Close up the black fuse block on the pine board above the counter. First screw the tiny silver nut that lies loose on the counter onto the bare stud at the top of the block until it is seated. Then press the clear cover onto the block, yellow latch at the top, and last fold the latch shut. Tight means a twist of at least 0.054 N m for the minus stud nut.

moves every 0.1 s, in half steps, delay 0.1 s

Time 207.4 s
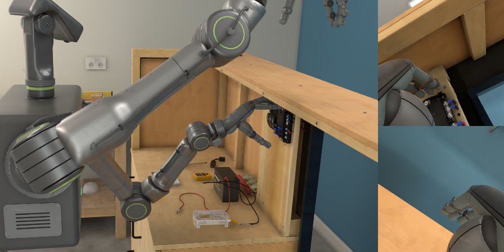C515 R574508552500600500598500519114t518487647i525624648m505625649r485625645l467623622e513518504 L569592618595530507471595488114t518513647i525380650m505377649r486375645l467377622e455664628

L501520565i500496499
L510532524
L513528472
L515516436
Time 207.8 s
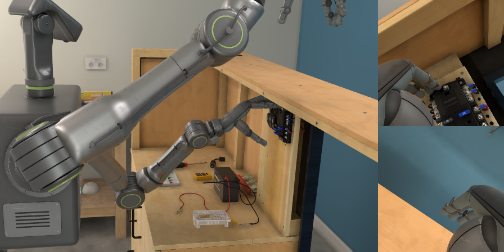C515 R574508553500600500598500519114t518487647i525624648m505625649r485625645l467623622e514518504 L570596626595530507471595488114t518513647i524375648m505374649r486375645l467377622e450663634

L514506415
L515500409m500503500
L506486428i501502501
R499500496 L495472459m502508501r500503501
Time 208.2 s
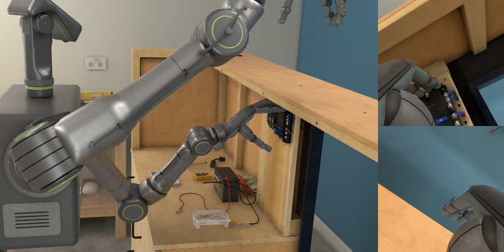C515 R574508553500600500598500519114t518487647i525624648m505625649r485625645l467623622e514518504 L571596614595529508472595488114t518513647i525376649m504373648r484371643l467377622e456668618

L480466509m501504501
L473468552i500499500
L477486585m499499500
L488502593r500499500
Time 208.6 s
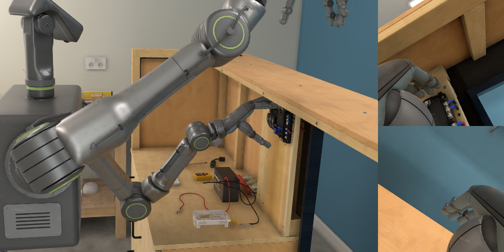C515 R574508552500600500598500519114t518487647i525624648m505625649r485625645l467623622e513518504 L569592618595530507471595488114t518513647i525377649m505377649r485375645l467377622e455664628

R497498495 L501520565
L508532524m500499500
R500500490 L513528472
L515516436
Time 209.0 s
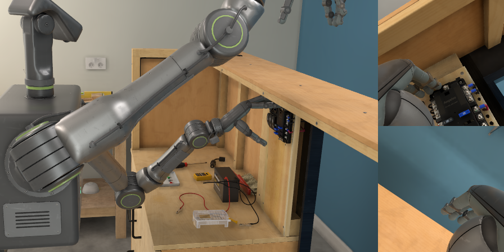C515 R574508553500600500598500519114t518487647i525624648m505625649r485625645l467623622e514518504 L570596626595530507471595488114t518513647i524376648m504374649r485374645l467377622e450663634

L517506414
R497500495 L517502410
L508486430m503505501r501503500
L495472461m502507501
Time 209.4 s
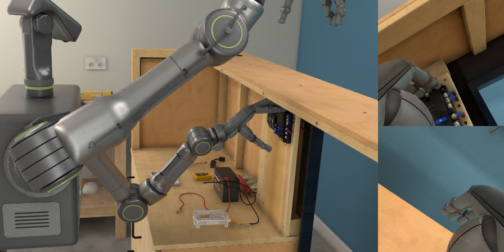C515 R574508553500600500598500519114t518487647i525624648m505625649r485625645l467623622e513518504 L571596614595529508472595488114t518513647i525377649m504373649r483370644l467377622e456668618

L480466509r502506501
L473470552r500502501
L477486585m500499500r500500501
L488502593r500499500
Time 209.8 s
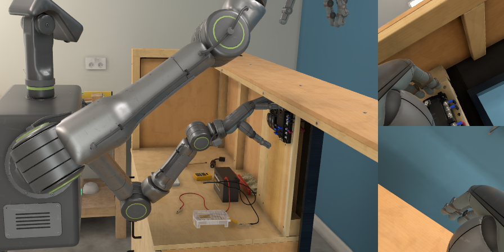C515 R574508552500600500598500519114t518487647i525624648m505625649r485625645l467623622e513518504 L569592618595530507471595488114t518513647i525377649m505377649r485376645l467377622e455664628

L501520565
R499500492 L510532524
L513528472
L515516436
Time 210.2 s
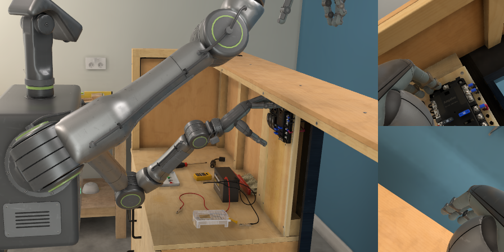C515 R574508553500600500598500519114t518487647i525624648m505625649r485625645l467623622e514518504 L570596626595530507471595488114t518513647i524376648m505374649r485375645l467377622e450663634

L515506413
L517502410
R498500498 L508486428m502504501
L497472459i500501500m501507502
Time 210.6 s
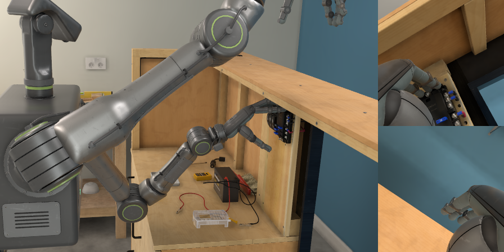C515 R573508553500600500598500519114t518487647i525624648m505625649r485625645l467623622e514518504 L571597615595529508472595488114t518513647i525377649m505372648r484372644l467377622e455667621

L480466509i500499499r502505502
L473470552m500501500
L477486585m500499500r500501500
R492498499 L488502593r500499500
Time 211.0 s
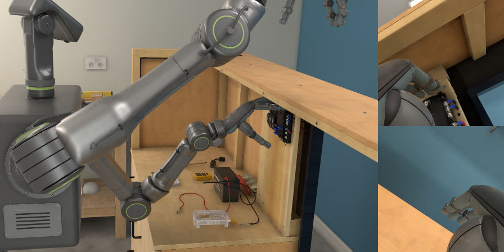C515 R574508553500600500598500519114t518487647i525624648m505625649r485625645l467623622e513518504 L569592618595530507471595488114t518513647i525381650m505377649r485376645l467377622e455664627

L501520565
L508532524r500499500
L513528472
L515516436
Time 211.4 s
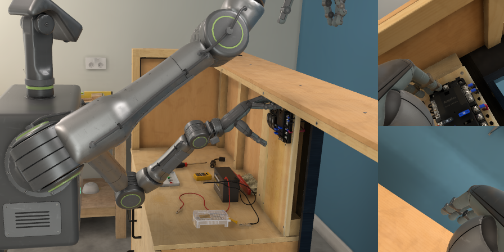C515 R574508553500600500598500519114t518487647i525624648m505625649r485625645l467623622e514518504 L570596626595530507471595489114t518513647i524378649m505375649r485375645l467377622e450663634

L516508416i501497499m500501500
L520502408i503500500
R501500496 L510486427i502499500
R501500496 L497474459m502506501r500502500
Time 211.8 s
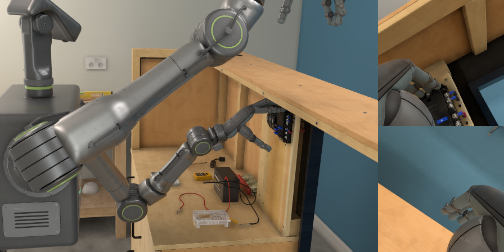C515 R574508552500600500598500519114t518487647i525624648m505625649r485625645l467623622e514518504 L572596614595529508472595488114t518513647i524378649m504373649r483371644l467377622e456668618

L480466509m501504500r502505501
L471470552i500499500m500501500
R492498501 L477486585
L488500593m500499500r500499500
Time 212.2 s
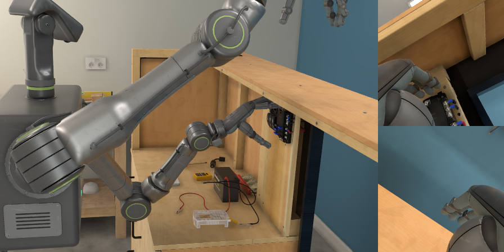C515 R574508552500600500598500519114t518487647i525624648m505625649r485625645l467623622e513518504 L569592616595530507471595488114t518513647i525376648m505376649r485375645l467377622e457666622

L498504569m500499500
hold
L501498508
R497498491 L498498498
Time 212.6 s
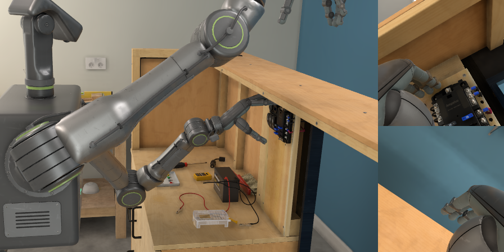C515 R574508553500600500598500519114t518487647i525624648m505625649r485625645l467623622e514518504 L569593627595530507471595488114t518513647i525376648m505375649r485374645l467377622e451661638

hold
hold
hold
hold
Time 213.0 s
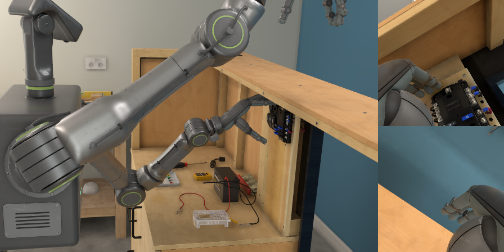C515 R574508553500600500598500519114t518487647i525624648m505625649r485625645l467623622e513518504 L569593628595530507471595488114t518513647i525376648m505375649r485374645l467377622e450661638

hold
hold
hold
hold
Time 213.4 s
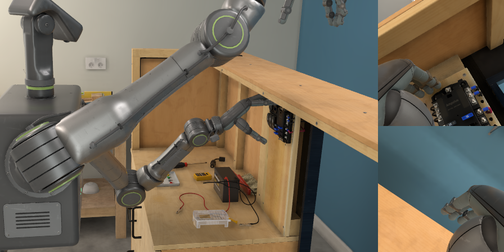C515 R574508553500600500598500519114t518487647i525624648m505625649r485625645l467623622e513518504 L569593628595530507471595488114t518513647i525376648m505375649r485374645l467377622e450661638

hold
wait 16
L503512492
L507524483500500502500
L511526459
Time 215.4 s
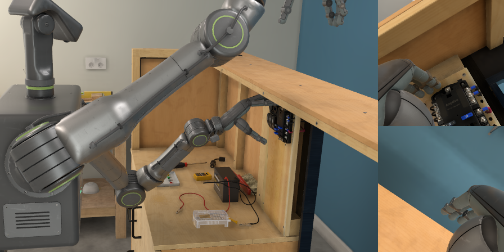C515 R574508553500600500598500519114t518487647i525624648m505625649r485625645l467623622e513518504 L569594627595530507471595488114t518513647i525376648m505375649r485374645l467377622e450661637

L513514435
L514504415
L517500410502502502500i502505502
L508486428i501503501m502505501r501503501
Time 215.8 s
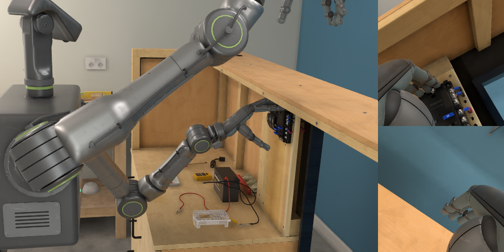C515 R573507553500600500598500519114t518487647i525624648m505625649r485625645l467623622e513518504 L571596617595530507471595488114t518513647i525375648m503369648r485372644l467377622e455667622

L495472459m502508502r501503501
L480466509i499500500m501505501r503506502
L473470554i500499499m501502500
L477486587i500499500m500499500r500500499
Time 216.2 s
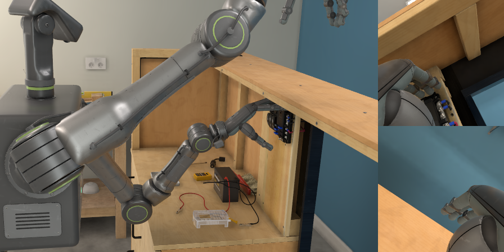C515 R574508552500600500598500518114t518487647i525624648m505625649r485625645l467623622e513518504 L571593613595531507470595489114t518513647i525376648m505377650r486375645l467377622e458667618

L488504593r500499500
L501520565m499498500
R499500492 L508532524
L513526472
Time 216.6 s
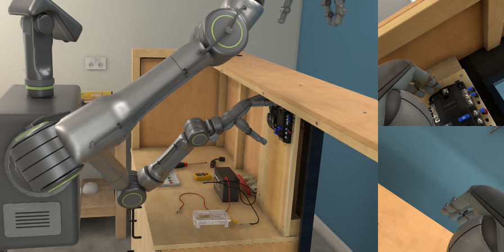C515 R573508553500600500598500519114t518487647i525624648m505625649r485625645l467623622e513518504 L569595627595531506469595489114t518513647i525375648m505376649r486374645l467377622e450661637

L515516436
L517504414
L517502410i501505502m501503500
L508486428m504505501
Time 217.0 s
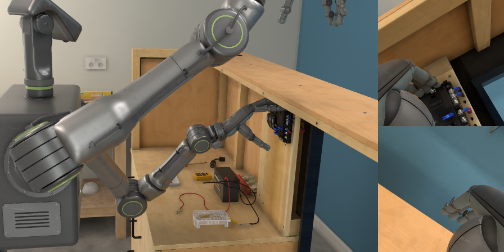C515 R573507553500600500598500519114t518487647i525624648m505625649r485625645l467623622e514518504 L571596617595530507471595488114t518513647i525375648m503369648r485372645l467377622e455667622

R499500496 L495472459m503508501r500503500
L483466507m502505501r502507501
L473468552m500502501r500503500
L477486585m499499500r500499500
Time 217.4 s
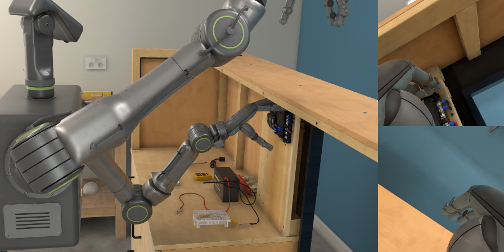C515 R574508552500600500598500518114t518487647i525624648m505625649r485625645l467623622e513518504 L570593614595531507470595489114t518513647i525376648m506378649r485376645l467377622e457665623

R492498499 L488504593m499498500
L501520565
R499500492 L508530524
L513526472
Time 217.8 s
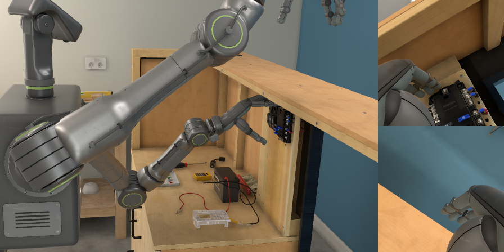C515 R573508553500600500598500519114t518487647i525624648m505625649r485625645l467623622e514518504 L569595627595531506469595489114t518513647i525376649m505376649r485374645l467377622e451661637

L515516436
L516506416
L517502412
L508486428
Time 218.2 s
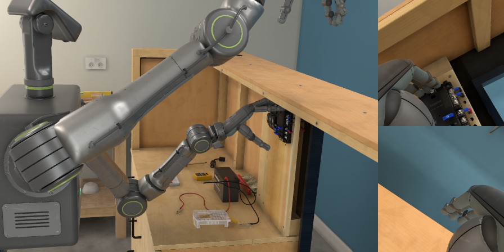C515 R573507553500600500598500519114t518487647i525624648m505625649r485625645l467623622e513518504 L571596618595530507471595488114t518513647i525375648m502369648r485373644l467377622e453665627

L495472459m502508501r500503501
L483466507
R494498499 L473468552m500501500
L477486585m500499500r500500499
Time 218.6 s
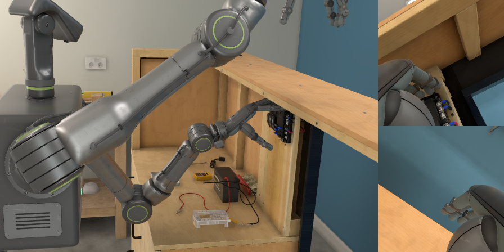C515 R574508552500600500598500518114t518487647i525624648m505625649r485625645l467623622e513518504 L571593613595531507470595489114t518513647i525376648m505377649r485375645l467377622e458666618

R492498501 L488502593r500499500
L501520565
L508532524
L513528472
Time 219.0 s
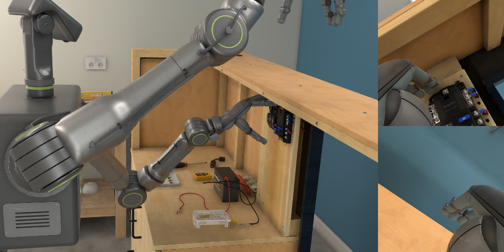C515 R573508553500600500598500519114t518487647i525624648m505625649r485625645l467623622e514518504 L569595627595531506469595489114t518513647i525376648m505376649r485374645l467377622e451661637

L515516436
L514506415
L517502410
R498500498 L508486428m503504501
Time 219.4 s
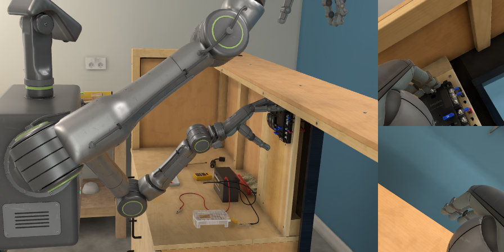C515 R573508553500600500598500519114t518487647i525624648m505625649r485625645l467623622e514518504 L571596617595530507471595488114t518513647i525375648m504370648r484373645l467377622e455667622

L495472459m502507502r501503500
L481466507m501504501r503506501
L473468552m500501500
L477486585r500499500
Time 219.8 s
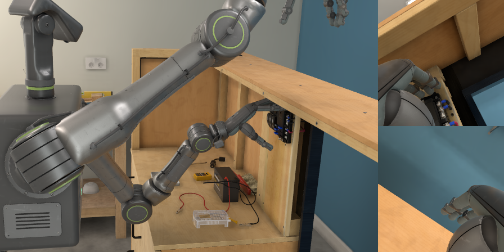C515 R574508552500600500598500518114t518487647i525624648m505625649r485625645l467623622e513518504 L570592614595531507470595489114t518513647i525376648m506377649r485376645l467377622e457665623

R494498499 L488502593m499499500r500499500
L501520565
R499500492 L508532524m500499500
L513528472
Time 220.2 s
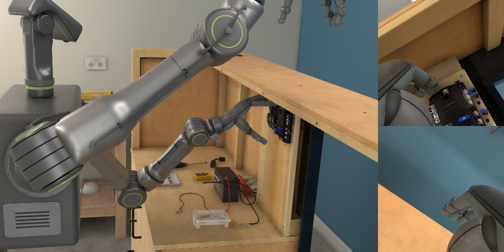C515 R574508553500600500598500519114t518487647i525624648m505625649r485625645l467623622e513518504 L569595627595531506469595489114t518513647i525376648m505376649r485375645l467377622e451661637

L515516436
L516504416
L517500410
L508486428m503505501
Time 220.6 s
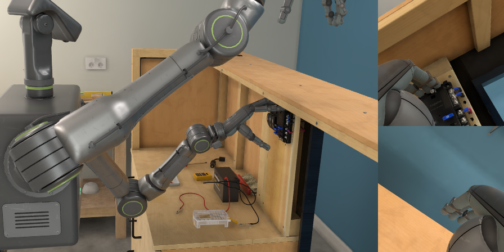C515 R573507553500600500598500519114t518487647i525624648m505625649r485625645l467623622e513518504 L571596617595530507471595488114t518513647i525375648m504370648r485373644l467377622e455667622

R499500496 L495472459m502507501r500502501
L483466507m501504501r502505501
L473470552m500501500
L477486585m499499500r500501500
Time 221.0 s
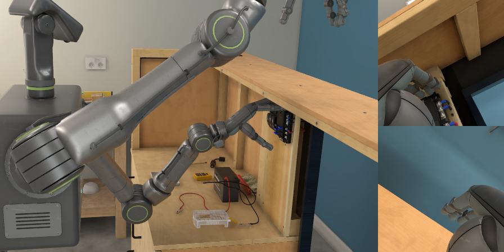C515 R574508552500600500598500518114t518487647i525624648m505625649r485625645l467623622e513518504 L570592614595531507470595489114t518513647i525376648m505377649r486376645l467377622e457665623

R494498499 L488504593r500499500
L501520565
R499500492 L508532524m500499500
L513528472
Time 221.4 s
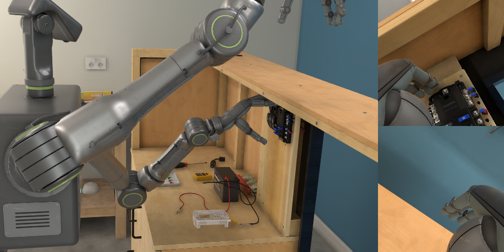C515 R574508553500600500598500519114t518487647i525624648m505625649r485625645l467623622e513518504 L569595627595531506469595489114t518513647i525376648m504376649r485375645l467377622e451661637

L515516436
L516506416
L517500410
L508486428m503505501
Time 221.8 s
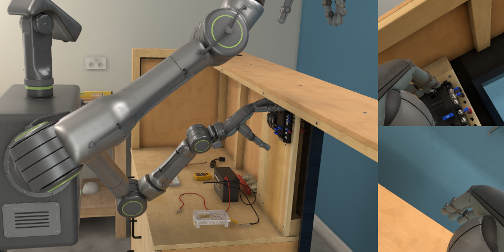C515 R573507553500600500598500519114t518487647i525624648m505625649r485625645l467623622e513518504 L571596617595530507471595488114t518513647i525375648m503370648r485373644l467377622e455667622

L495472459m503507501
L482466509m502505501r502505502
R494498499 L473468552m501502500
L477486585m499499500
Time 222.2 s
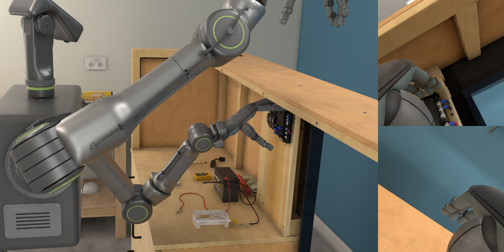C515 R574508552500600500598500518114t518487647i525624648m505625649r485625645l467623622e513518504 L571592614595531507470595489114t518513647i525376648m506378649r486375645l467377622e457665623

L488500593r499500500
L496506570m499498500r499499499
hold
hold
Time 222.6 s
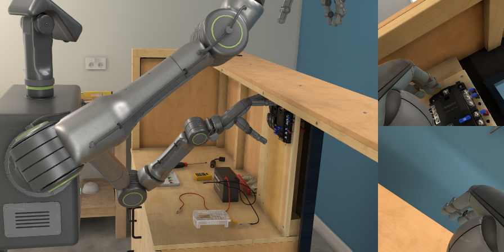C515 R573508553500600500598500519114t518487647i525624648m505625649r485625645l467623622e513518504 L569593627595531506469595489114t518513647i525376648m505376649r485375645l467377622e452660637

hold
hold
hold
L501514496500498498500
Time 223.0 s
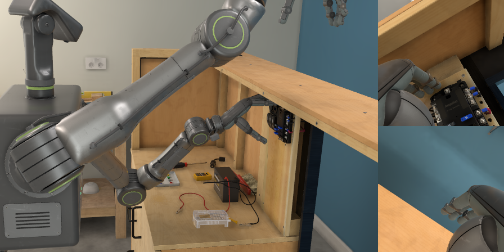C515 R574508552500600500598500519114t518487647i525624648m505625649r485625645l467623622e513518504 L569593627595531506470595489114t518513647i525376648m505376649r485375644l467377622e451660638

L504526489
L510526463
L513514435
L514504415
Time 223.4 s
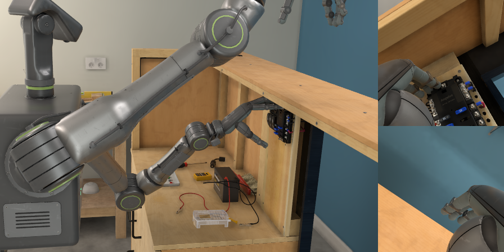C515 R574508553500600500598500519114t518487647i525624648m505625649r485625645l467623622e513518504 L570596625595530507471595488114t518513647i524374648m504373649r485375644l467377622e450663634

L516500407
L506484428m501505501
R499500496 L495472459m502507501r501502501
L480466511r503505502
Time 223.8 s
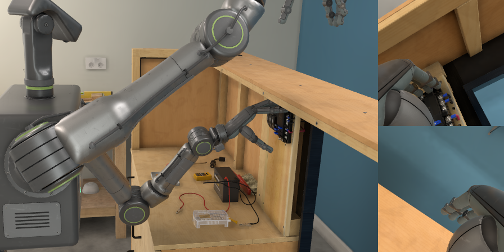C515 R574508552500600500598500519114t518487647i525624648m505625649r485625645l467623622e513518504 L572595612595530508471595488114t518513647i525376648m505376649r485373644l467377622e457668617

R494498501 L471468554m500501500r501502501
L477486585m499499500
L488502593m499498500
L501520565r500499500
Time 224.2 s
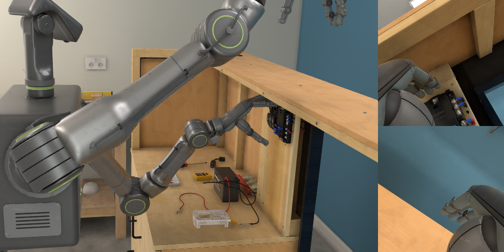C515 R573507553500600500598500519114t518487647i525624648m505625649r485625645l467623622e513518504 L568592623595531507470595489114t518513647i525376648m505376649r486375645l467377622e453662633

L510532524
L513528472
L515516436
L514504415
